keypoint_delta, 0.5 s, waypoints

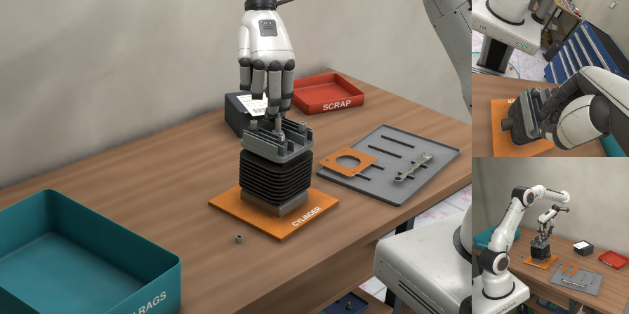R 96 697 1450, 0 100 0, 15 0 -99, 5, tips 21 52 177, 34 78 179, 9 80 178, -14 57 93, -30 56 84. Base. Camera 904, 1 49 87, 100 -2 0

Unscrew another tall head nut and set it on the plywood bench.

R502502501497500495495501505t501508498i499495499m500495498r499500496l500501496 B500500500
